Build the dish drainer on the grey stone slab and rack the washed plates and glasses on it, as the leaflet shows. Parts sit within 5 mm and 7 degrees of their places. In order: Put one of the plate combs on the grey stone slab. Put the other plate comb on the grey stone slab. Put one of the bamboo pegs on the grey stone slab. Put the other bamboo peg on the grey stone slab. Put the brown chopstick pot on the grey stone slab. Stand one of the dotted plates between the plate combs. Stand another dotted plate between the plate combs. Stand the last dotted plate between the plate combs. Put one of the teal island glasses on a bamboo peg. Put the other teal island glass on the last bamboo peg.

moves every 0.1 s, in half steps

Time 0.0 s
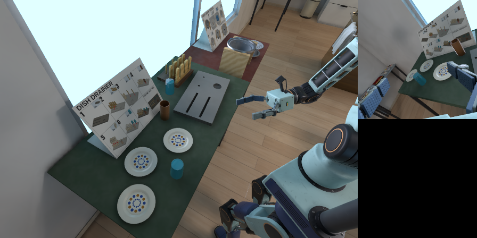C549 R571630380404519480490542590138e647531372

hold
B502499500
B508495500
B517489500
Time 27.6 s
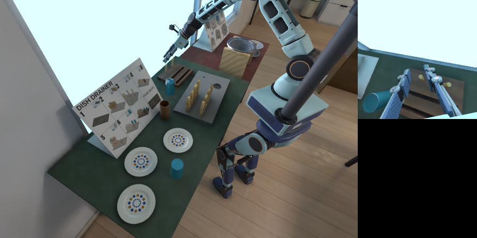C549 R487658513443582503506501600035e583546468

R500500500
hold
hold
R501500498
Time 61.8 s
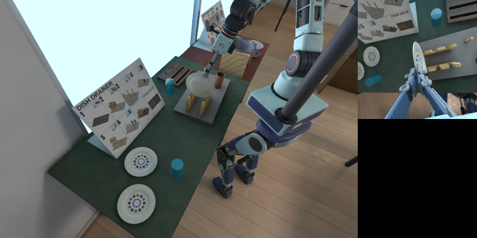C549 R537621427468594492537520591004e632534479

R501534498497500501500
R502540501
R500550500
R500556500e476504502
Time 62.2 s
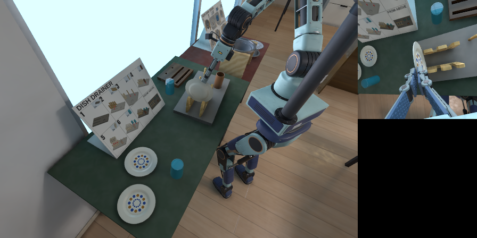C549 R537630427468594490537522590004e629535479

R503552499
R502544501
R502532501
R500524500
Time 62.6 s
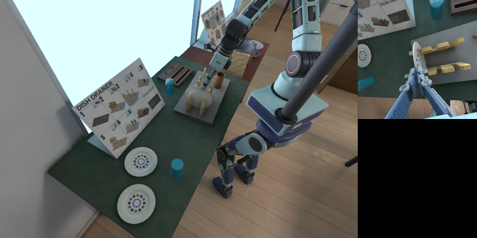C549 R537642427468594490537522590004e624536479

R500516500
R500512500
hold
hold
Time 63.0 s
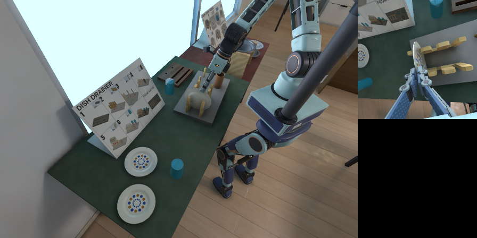C549 R537645427468594490537522590004e622536479

hold
R500500500500500500514
hold
hold
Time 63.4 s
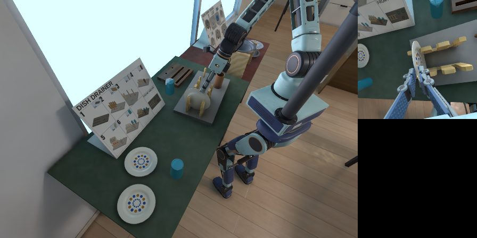C549 R537645427468594490537522590017e622536479

hold
hold
hold
R504480501500498500500
R505460498502498501500
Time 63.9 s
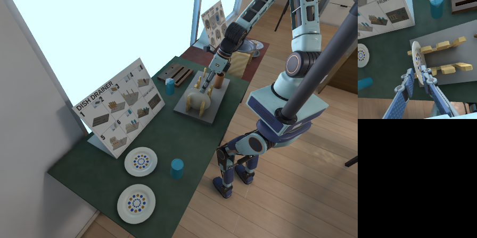C549 R537644427468594490536522591020e624536479

R493456483504494501500
R475464462508488503504
R456480438511484506500
R448498420513480507500
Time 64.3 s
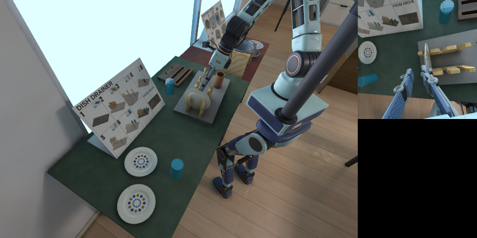C549 R533636419466594493528518594024e619532474

R442510412517474506500e396486440
R442516412519472507500e393496437
R443518416521470507500e398502434
R446518419521470507500e404512434
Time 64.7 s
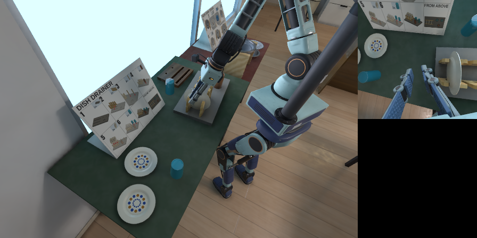C549 R521639400463593499508504600024e596530460

R449518423521470505500
R450518425522470504500
R450518425524470504500
R452516426525472502500
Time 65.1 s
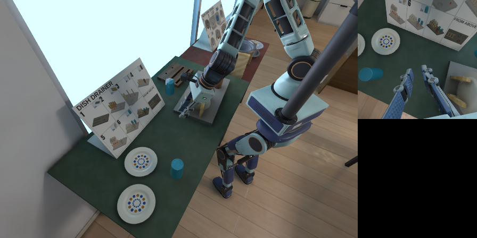C549 R510643383461592506485487598024e577536445

R451516428523472500500
R451516428523472500500
R451518428524474498500e441550426
R452518426525474496500e445556421
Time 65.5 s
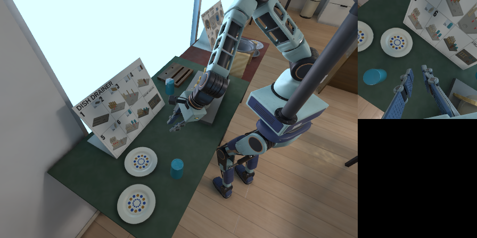C549 R499647367460590515465469588024e562545428

R450524425525472496500e454558414
R448528424523472495500
R447538422524474493500
R446548424522476491500
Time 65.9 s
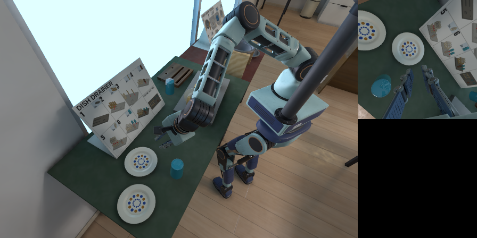C549 R488654350461589524446457572024e553560407

R456564433520478492500
R465574449517480493500
R479566469512486496500
R489550488507492498500
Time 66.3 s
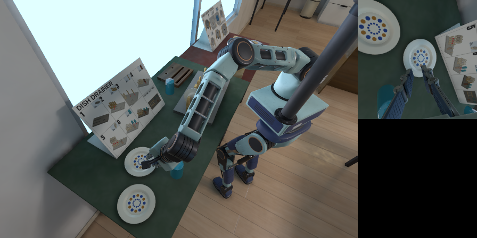C549 R481668338464588531434452558024e550578388

R496528499
R498510499499498502500
hold
hold
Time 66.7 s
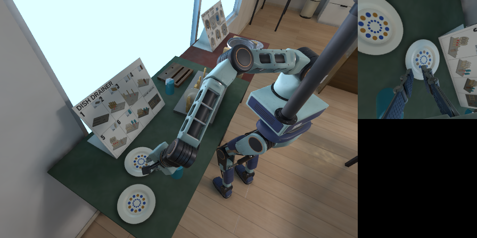C549 R481672338463587532433451556024e550581387

R501520498
R501540496
R499548496
R499542496
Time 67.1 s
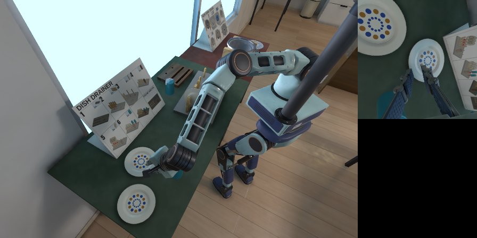C549 R481678337463587531433451556024e550585385

R501536498
R501532498
R498526499
R497520501
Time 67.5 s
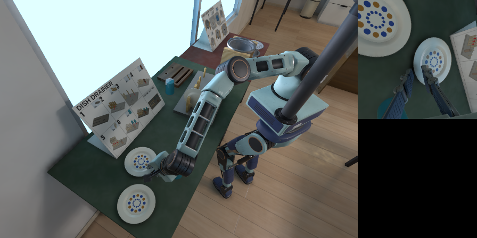C549 R481686337463587532433451556024e550590384

R494510506
R488502511
R487500512
R490500509
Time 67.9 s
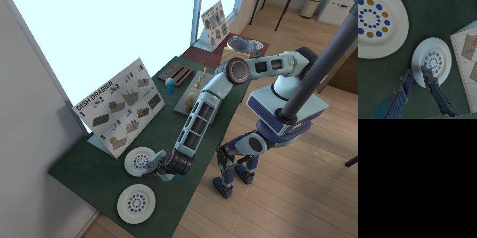C549 R479687338463587532433451556024e550591385

R494500504
hold
hold
R500500500500500500476
hold
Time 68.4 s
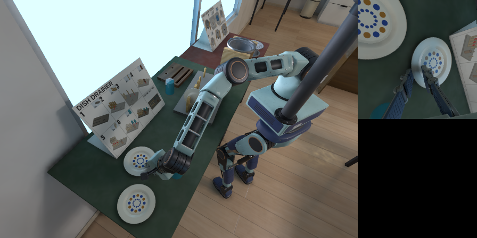C549 R478688339463587531433451556024e549591385

hold
hold
hold
hold
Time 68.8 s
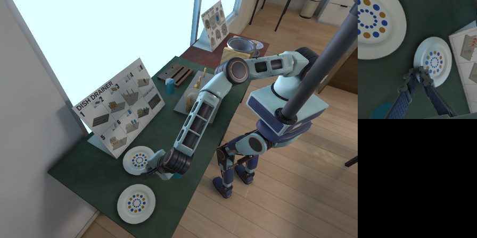C549 R478687339463587532433451556010e549591385

R500498500
R497480503
R494458506
R491442507
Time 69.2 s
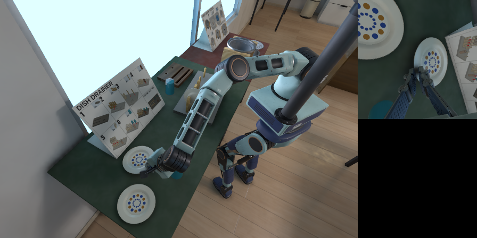C549 R478684340462587532433451556008e549588386

R490438509
R491436507
R491436507500500500500
R490436509
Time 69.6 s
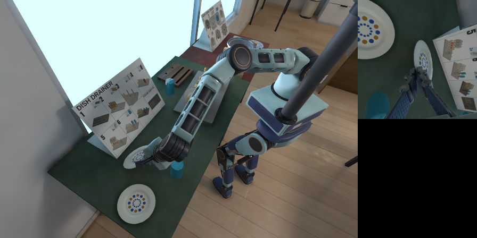C549 R475671341462587531433451556004e550580389

R490434509
R494428511497502501500
R504426514497504503500
R514420533494508506500
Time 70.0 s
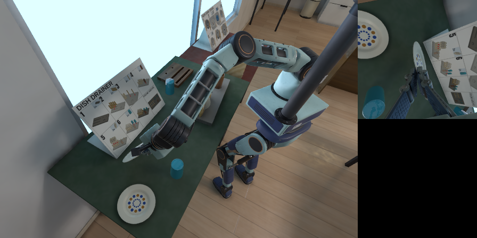C549 R474654344462588530434452558003e551571393

R524418551490512505500
R530426570487516506500e517426589
R533440580485518505500
R534450589485518505500
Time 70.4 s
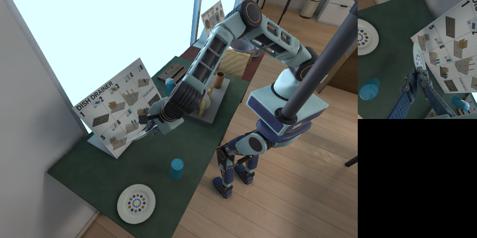C549 R480638358460588525443455569003e556554412

R535456593483520505500
R534460595482522504500
R536462596482524502500
R537464594482524502500
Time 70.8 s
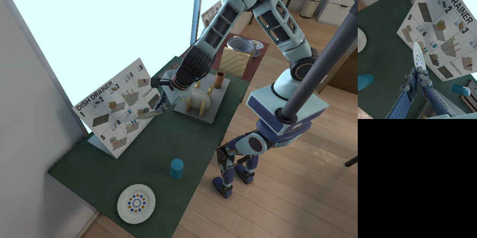C549 R487628378460590519457463583003e567540433

R539464592482524504500
R544464592480526502500e578460574
R548462587480526502500e582466567
R551462584480528502500
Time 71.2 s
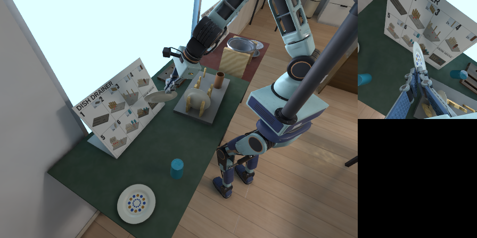C549 R497620398461591512474476594003e585531449

R557462584479528499500
R561464579480526497500
R564464576482526498500e595484544
R568464573484526498500e597492545
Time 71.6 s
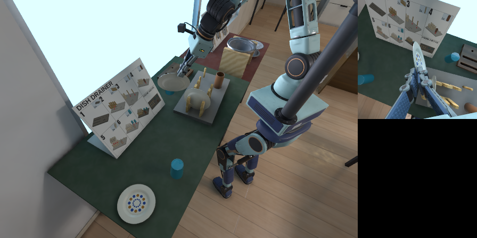C549 R510611416462593506494492599003e607525460

R572464572482526496500
R573468568483526494500
R576472567485524495500
R579478566487524495500
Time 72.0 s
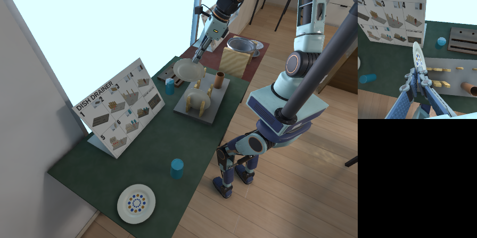C549 R526604431465594501513504599003e629527470

R580486567487522495500
R578502568487520495500
R570520567489520494500
R556546558491518495500
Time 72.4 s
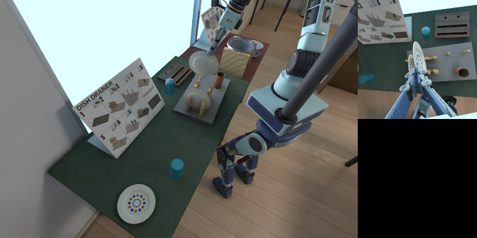C549 R543604446468595497529513595003e649534477

R537564541493514495500
R520562522494510498500
R507548509496506499500
R503526503
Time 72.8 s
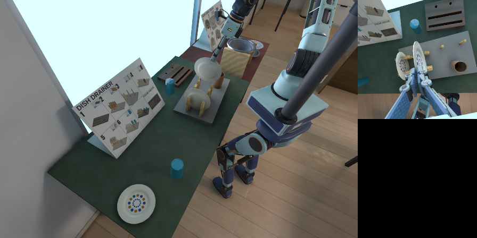C549 R548617452470595495537516592003e654538479

hold
hold
hold
R499506502495500502500
